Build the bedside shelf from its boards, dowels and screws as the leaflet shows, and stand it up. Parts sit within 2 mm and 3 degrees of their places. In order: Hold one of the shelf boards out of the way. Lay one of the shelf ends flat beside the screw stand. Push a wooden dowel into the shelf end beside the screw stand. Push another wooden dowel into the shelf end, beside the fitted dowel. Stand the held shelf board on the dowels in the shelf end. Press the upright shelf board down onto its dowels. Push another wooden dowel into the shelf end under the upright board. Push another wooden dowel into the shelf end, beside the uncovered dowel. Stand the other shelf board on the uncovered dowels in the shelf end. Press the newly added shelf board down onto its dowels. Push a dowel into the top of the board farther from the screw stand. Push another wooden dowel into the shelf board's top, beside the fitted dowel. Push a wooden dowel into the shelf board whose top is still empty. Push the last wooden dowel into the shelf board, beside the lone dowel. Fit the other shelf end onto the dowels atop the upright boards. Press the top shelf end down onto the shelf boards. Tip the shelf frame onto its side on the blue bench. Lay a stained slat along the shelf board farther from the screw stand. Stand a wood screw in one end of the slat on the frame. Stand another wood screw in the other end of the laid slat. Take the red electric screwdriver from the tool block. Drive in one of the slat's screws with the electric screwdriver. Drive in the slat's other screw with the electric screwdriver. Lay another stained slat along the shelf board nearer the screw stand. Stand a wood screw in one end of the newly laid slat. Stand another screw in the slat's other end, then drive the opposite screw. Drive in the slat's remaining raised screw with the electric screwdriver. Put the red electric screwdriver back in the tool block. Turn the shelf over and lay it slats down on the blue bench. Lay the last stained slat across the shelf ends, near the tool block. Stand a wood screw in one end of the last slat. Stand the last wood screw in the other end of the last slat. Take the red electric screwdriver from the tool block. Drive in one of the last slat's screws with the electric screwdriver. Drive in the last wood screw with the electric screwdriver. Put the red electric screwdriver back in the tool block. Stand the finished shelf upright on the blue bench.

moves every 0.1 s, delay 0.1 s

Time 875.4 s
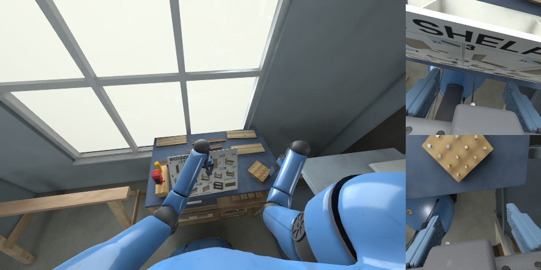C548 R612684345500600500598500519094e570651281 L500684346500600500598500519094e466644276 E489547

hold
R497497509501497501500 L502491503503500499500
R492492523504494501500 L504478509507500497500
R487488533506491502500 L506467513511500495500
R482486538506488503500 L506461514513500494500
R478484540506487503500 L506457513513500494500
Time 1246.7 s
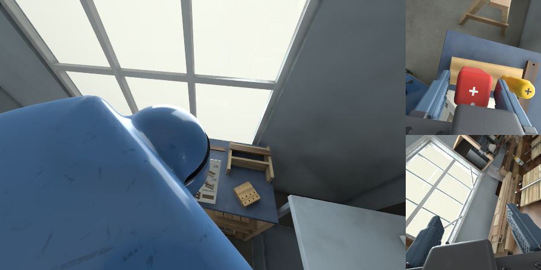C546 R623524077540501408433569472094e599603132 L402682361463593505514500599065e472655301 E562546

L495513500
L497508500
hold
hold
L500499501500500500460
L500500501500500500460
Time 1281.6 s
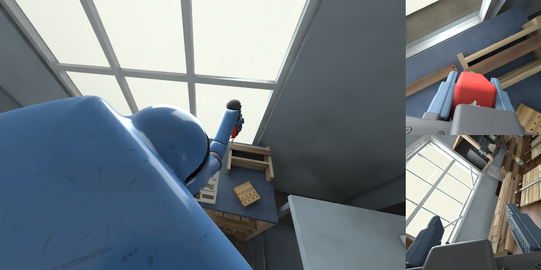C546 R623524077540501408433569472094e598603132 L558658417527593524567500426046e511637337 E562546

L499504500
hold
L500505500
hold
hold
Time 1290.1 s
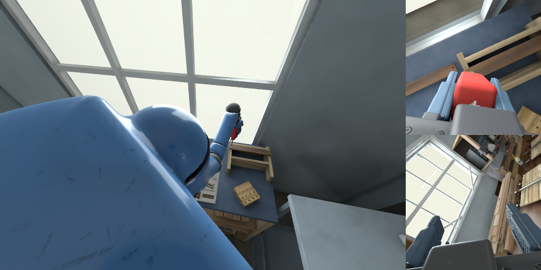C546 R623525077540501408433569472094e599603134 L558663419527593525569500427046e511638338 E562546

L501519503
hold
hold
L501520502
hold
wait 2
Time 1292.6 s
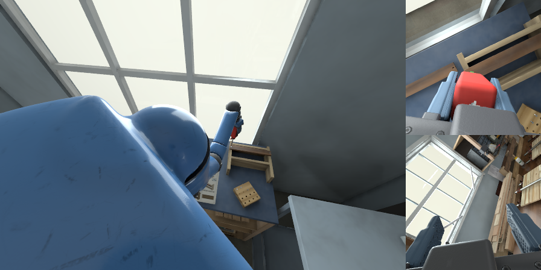C546 R623523077540501408433569472094e598603131 L557660416527593524567500426046e510637335 E562546

L500477498
L500487499
hold
L500499501
hold
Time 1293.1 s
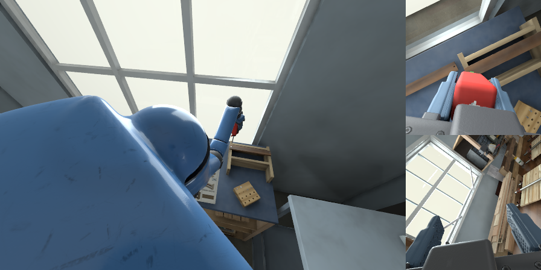C546 R623524077540501408433569472094e598603132 L557653417527593524567500426046e512635338 E562546

hold
B498502505
B496506515
B493510526
B489513535
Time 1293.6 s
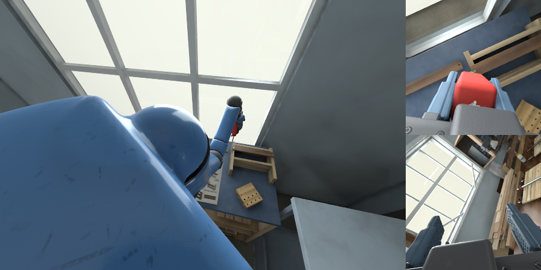C546 R623525077540501408433569472094e597603133 L557652417526593524567501426046e511635340 E562546

B486517544
B484520553
B482522560
B480524566
B478526571
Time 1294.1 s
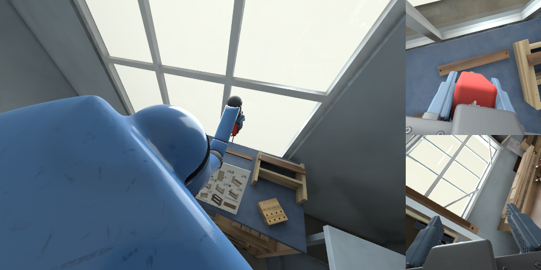C546 R623524077540501408433569472094e598603131 L557653416527593524567500426046e511635338 E562546

B477527575
B476528577
B476528578
B476528577
B477527573
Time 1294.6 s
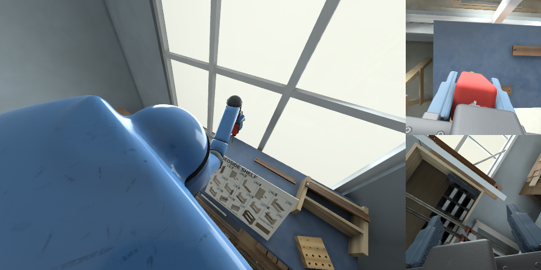C546 R623524077540501408433569472094e597603127 L557653416527593524567500426046e517635336 E562546

B478525570
B480523565
B483521559
B485519551
B487516542
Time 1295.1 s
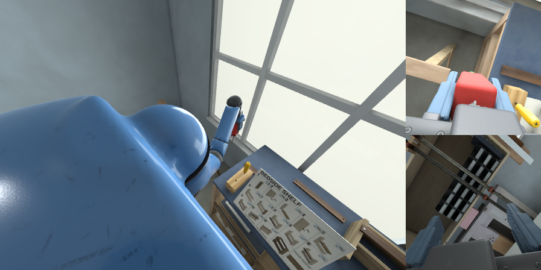C546 R623524077540501408433569472094e598603129 L558653416527593524567500426046e516635337 E562546

B490512533
B494509523
B497505512
B499502506
B501503509
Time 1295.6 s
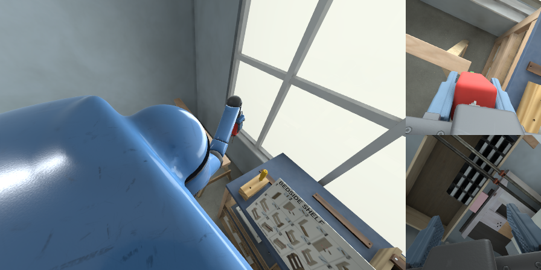C546 R623523077540501408433569472094e599603131 L558653416527593524567500426046e513635337 E562546

B504508518
B505513529
B506518539
L497503506 B507522548
B508525555
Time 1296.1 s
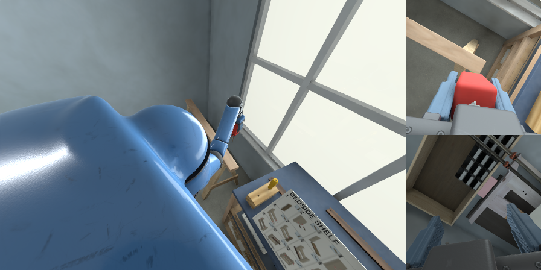C546 R623525077540501408433569472094e596603130 L557653417526593524567500426046e513635338 E562546

B509528562
B510530568
B510532573
B510533576
B510534577
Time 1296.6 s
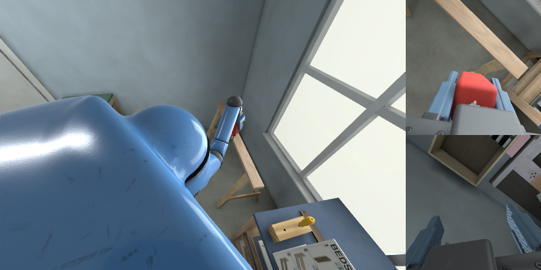C546 R623524077540501408433569472094e595603127 L557653417526593524567500426046e515635336 E562546

B510535577
B510534576
B510533573
B509531569
B509528563
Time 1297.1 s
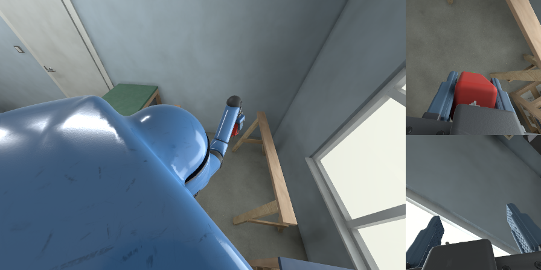C546 R623524077540501408433569472094e596603126 L557654416527593524567500426046e515635335 E562546

B508524556
B507521548
B506517539
B505513530
B503508520
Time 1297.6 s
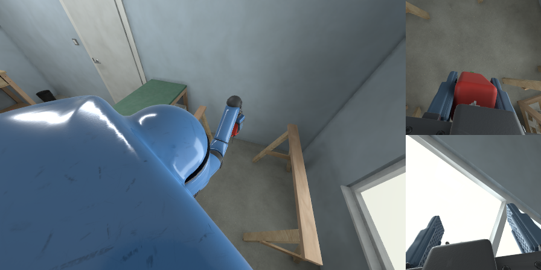C546 R623524077540501408433569472094e598603129 L557653416527593524567500426046e513635336 E562546

B502504510
hold
hold
hold
hold
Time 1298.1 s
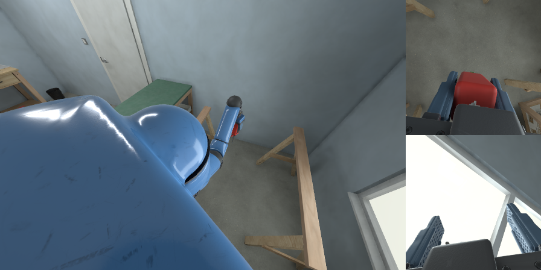C546 R623524077540501408433569472094e598603132 L557653417527593524567500426046e512635339 E562546

hold
hold
E492500
E474501
E447501
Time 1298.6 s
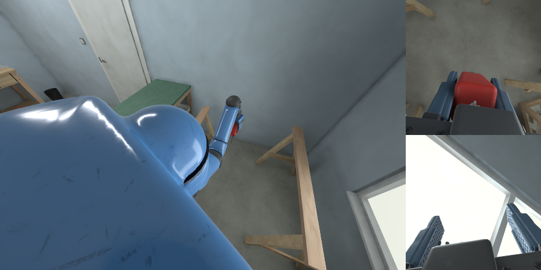C546 R626524079541501409434569470094e600603133 L554653417526593524568500427046e510635338 E561546

E419502
E392502
E369503
E351503
E340504
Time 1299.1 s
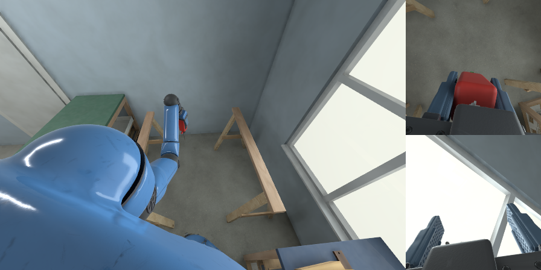C547 R685524163582501442458569441094e636603197 L452653419510593534596500472046e454635328 E530547

E336504
E339504
E348504
E363503
E384502
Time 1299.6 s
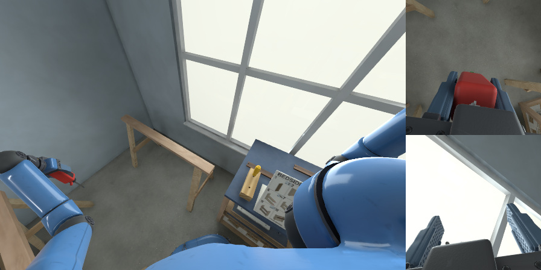C548 R670523330596501526518569430094e613603313 L325652313480593530583500556046e396634256 E480548

E410502
E441501
hold
hold
hold
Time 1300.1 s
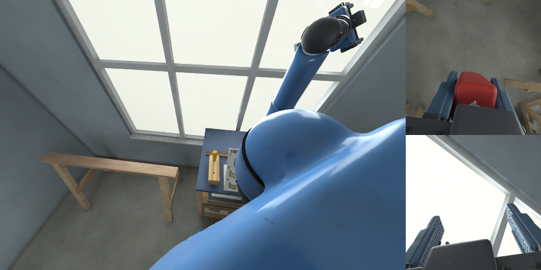C549 R619523388579501562544569443094e572603350 L307652238470593520555500584046e394634214 E457548

hold
hold
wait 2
R500511511499499503468
R499524523497498507500
R497532530496497508500
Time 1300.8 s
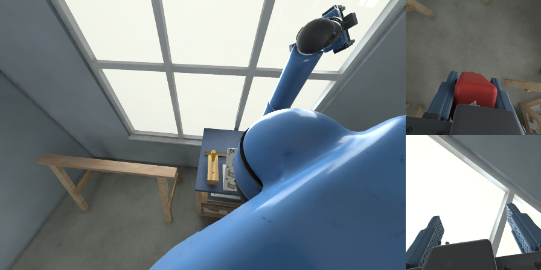C549 R617527392577504563543570443094e570603351 L307652236470593519554500584046e394634213 E457548

R495536533495497509500
R493538534495497510500
R491540532495498510500
R490542530495498510500
R489543529494498509500
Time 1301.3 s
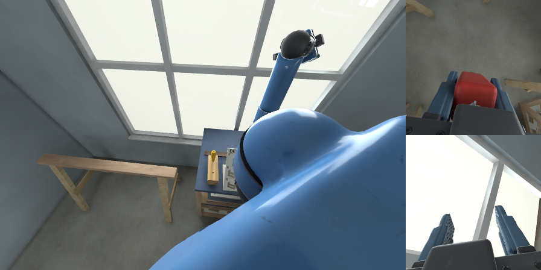C549 R613548410572524565533571438062e563609350 L307652236470593519554500584046e394634213 E457548

R487544527494498509500
R486545525494498509500
R485546523494499509500
R484547522494499508500
R483546520494499508500
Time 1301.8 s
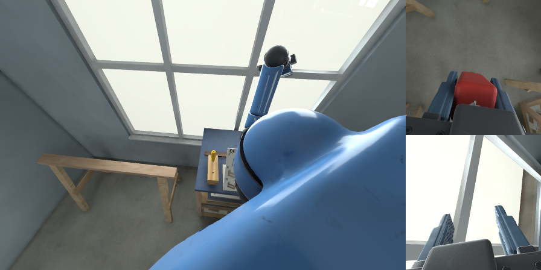C549 R605573425565543563523568430062e556616349 L307652236470593519554500584046e394634213 E457548

R482547518493500508500
R481547515493500507500
R480548513493500507500
R480547511493500507500
R479548509493500507500
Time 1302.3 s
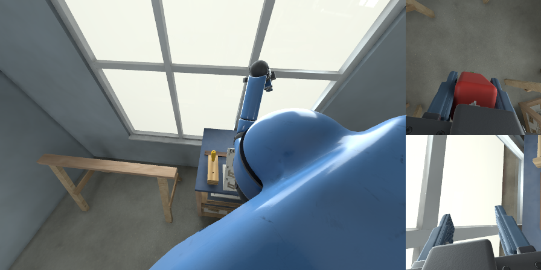C549 R594600434557559556514561422062e549622347 L307652236470593519554500584046e394634213 E457548

R479548506493501506500
R479548504493501505500
R478547502493501505500
R477548500493501505500
R478548498493501505500
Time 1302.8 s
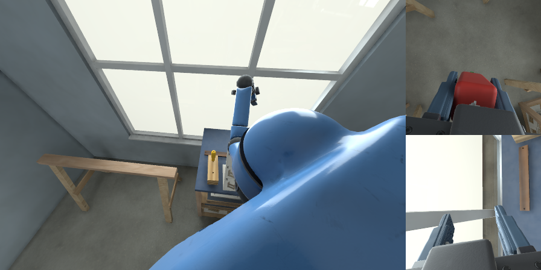C549 R582627437552572546506551414062e542627343 L307652236470593519554500584046e394634213 E457548

R478548496492501505500
R478546493492502504500
R478547491492502504500
R478546489492502503500
R478546487492502503500
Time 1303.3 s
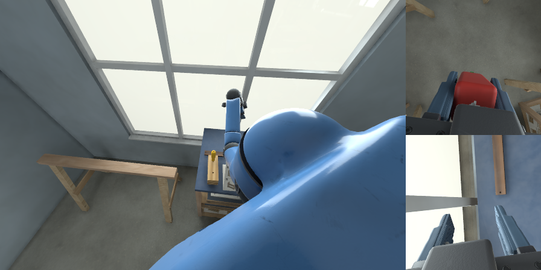C549 R569653433547582533500537407062e537632339 L307652236470593519554500584046e394634213 E457548

R479546485493502503500
R479545483493502502500
R480544480492501501500
R481543478492502501500
R481543476492502501500
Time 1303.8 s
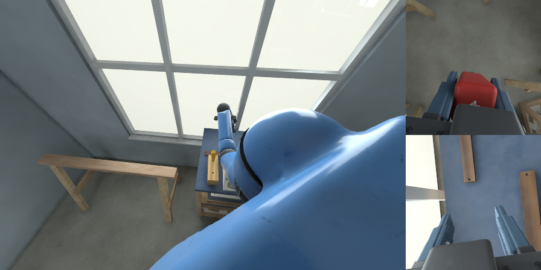C549 R557679424545587518495523403062e532637334 L307652236470593519554500584046e394634213 E457548

R482542475492502501500
R483540473492502500500
R484538471492502500500
R486535472493502500500
R488532473493502499500
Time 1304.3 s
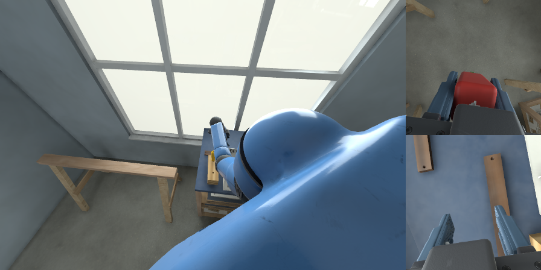C549 R547702409546589503491508401062e528641328 L307652236470593519554500584046e394634213 E457548

R491527475494502499500
R493521479496501499500
R496512488498501500500
hold
hold
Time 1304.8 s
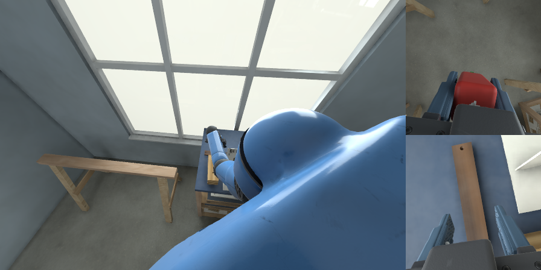C549 R543713399547588495488500401062e526644324 L307652236470593519554500584046e395634213 E457548

hold
hold
hold
R501500501
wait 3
R501507501
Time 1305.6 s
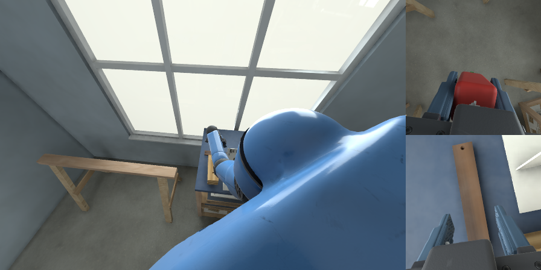C549 R543713399547588495488500401062e526643325 L307652236470593519554500584046e394634213 E457548

R501514501
R500517501499499500500
R500517501
R500514501
R501511500
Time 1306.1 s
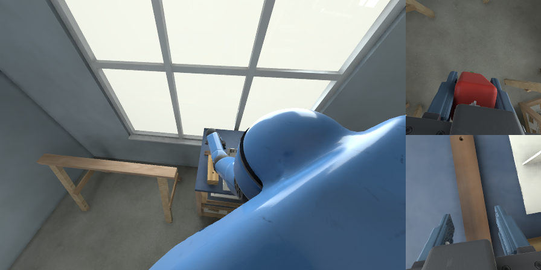C549 R543721399547588494489499401062e525641328 L307652236470593519554500584046e394634213 E457548

R501510500
R500510500
R500506500
hold
hold
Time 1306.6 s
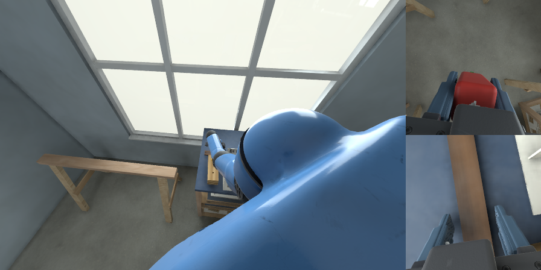C549 R543726400547588494489499401062e525638332 L307652236470593519554500584046e394634213 E457548

R501500499500500500460
R501500499500500500460
R500500500500500500460
R500500500500500500460
R500499500500500500460
R501499500500500500490
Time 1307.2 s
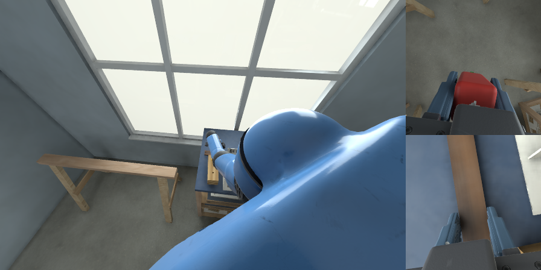C549 R543726400547588494489499401039e525638332 L307652236470593519554500584046e394634213 E457548

R501498500500500500490
R501492500500500500490
R500486500
R500483499
R500484499
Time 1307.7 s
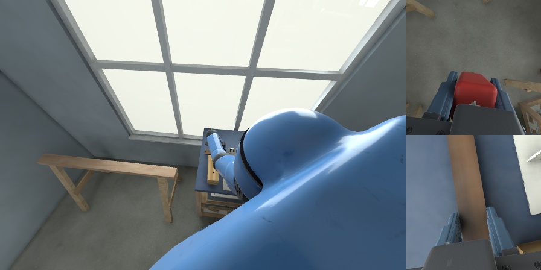C549 R543723400547588494489499401039e525640330 L307652236470593519554500584046e394634213 E457548

R501490500
hold
hold
R500500500
hold
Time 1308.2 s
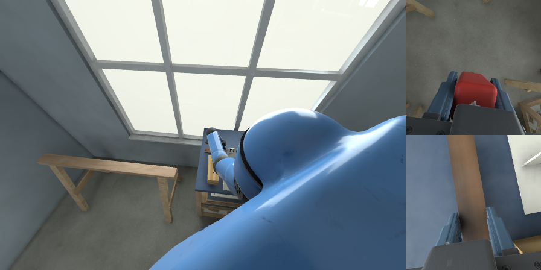C549 R543718400547588494489499401039e525641328 L307652236470593519554500584046e394634213 E457548

hold
hold
hold
R492491506502497500500
R484482513503494501500
R479477517503492501500
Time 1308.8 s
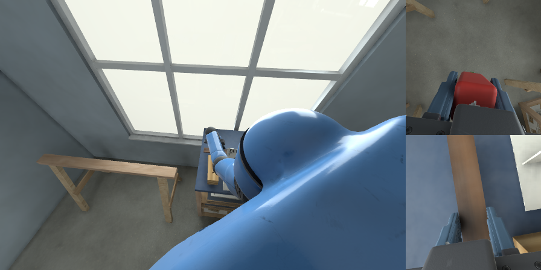C549 R541716401547588498493501400039e525642327 L307652236470593519554500584046e394634213 E457548

R476475518503492500500
R474474519504491500500
R474474519504491500500
R477476518504491500500
R478477517504492501500
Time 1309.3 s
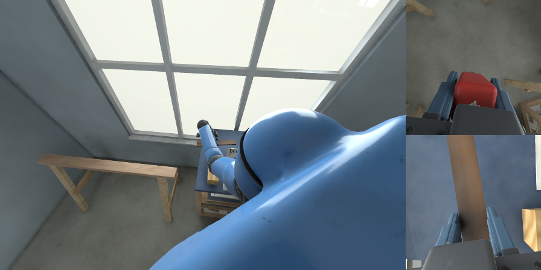C549 R527702412546588511509508401039e520641328 L307652236470593519554500584046e395634213 E457548

R481479515503493501500
R484483512502494500500
R492491506501497500500
R498497502
hold
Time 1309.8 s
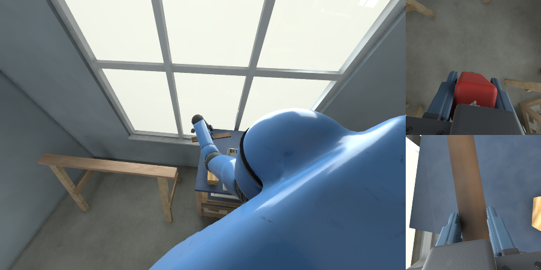C549 R519694418544588519519512403039e516638330 L307652236470593519554500584046e395634213 E457548

hold
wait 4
R501500499
hold
hold
hold
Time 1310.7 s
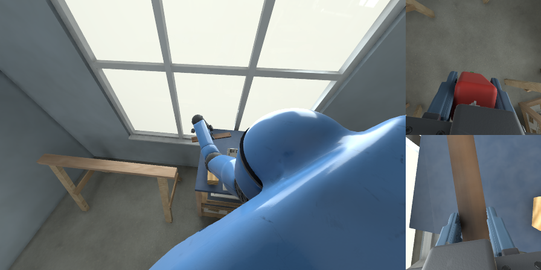C549 R519694418544588519519512403039e516638330 L307652236470593519554500584046e394634213 E457548

B499499499
B497495496
B494489492
B491484487
R504500501 B488480482
B485475478
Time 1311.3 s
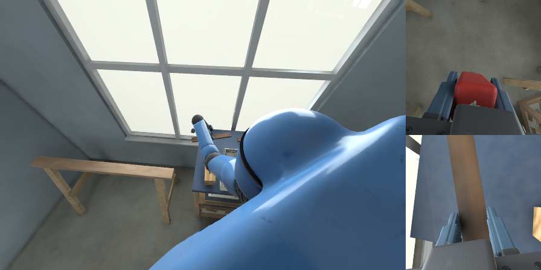C549 R520694418544588520519512403039e518638330 L307653236470593520554500584046e396634213 E457548

B482470475
B479466472
B477464469
B476461466
B474458463
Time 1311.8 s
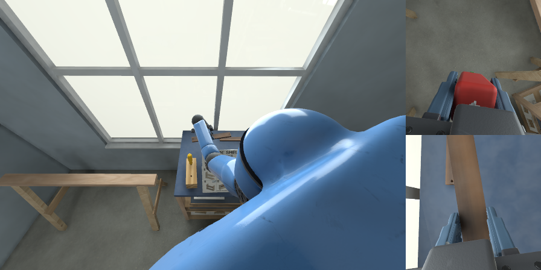C549 R519694418544588519519512403039e517638330 L307653236470593519554500584046e395634213 E457548

B473456462
B472455461
B472454461
B472455461
B472456461
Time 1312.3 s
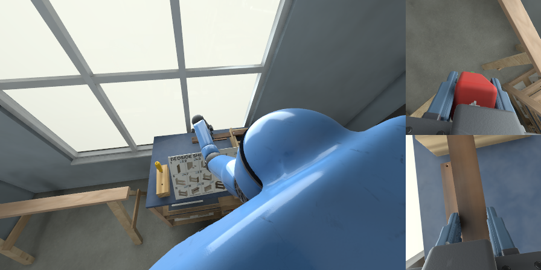C549 R519694418544588519519512403039e516638329 L307652236470593519554500584046e394634212 E457548

B473457462
B474459464
B476461467
B478464469
B480467471
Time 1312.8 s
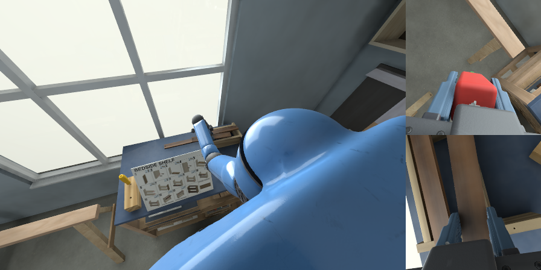C549 R519694418543588519519512403039e516638329 L307652236470593519554500584046e394634212 E457548

B482471475
B485476479
B489481483
B492485488
B494490492
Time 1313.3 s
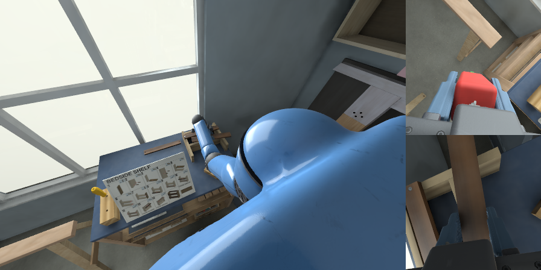C549 R518694418543588519519512403039e515638329 L306652236469593519554500584046e393634212 E457548

hold
hold
hold
hold
hold
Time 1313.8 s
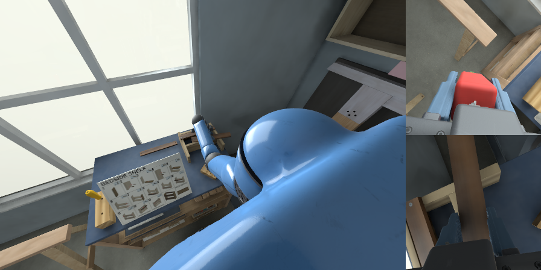C549 R519694418544588519519512403039e516638330 L307652236470593519554500584046e395634213 E457548

hold
R489506492497494499500
R475511483494488498500
R469512480493487497500
R471511481493488497500
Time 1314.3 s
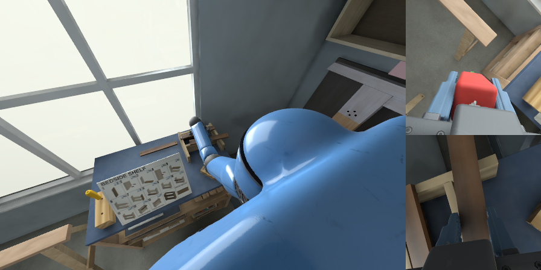C549 R513697414543588519528507404039e513640327 L306652236470593519554500584046e394634212 E457548

R482507488495492498500
hold
hold
hold
hold
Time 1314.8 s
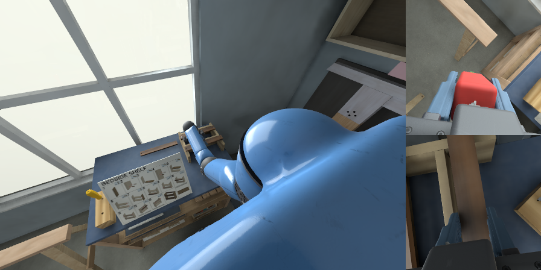C549 R505700409544588518540499408039e511640325 L307653236470593519554500584046e395634213 E457548

hold
R499498500
hold
hold
hold
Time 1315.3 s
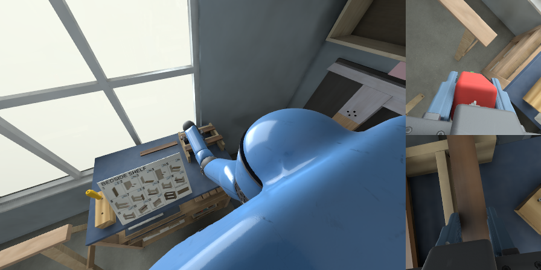C549 R505700409544588518539500408039e511640325 L307652236470593519554500584046e395634213 E457548

hold
R500504499
R500509498
R500508499
R500505500
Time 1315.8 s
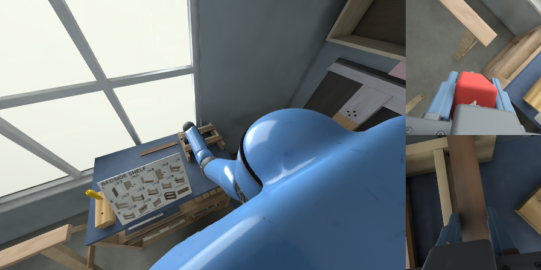C549 R505702409544588518539500408039e511640325 L307652236470593519554500584046e394634213 E457548

R500502500
hold
hold
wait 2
R500498500
R500497500
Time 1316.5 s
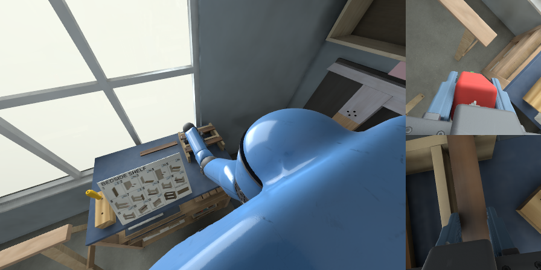C549 R505703409544588518539500408039e511640326 L307652236470593519554500584046e394634213 E457548

R500498500
R501501499
hold
hold
R500500500
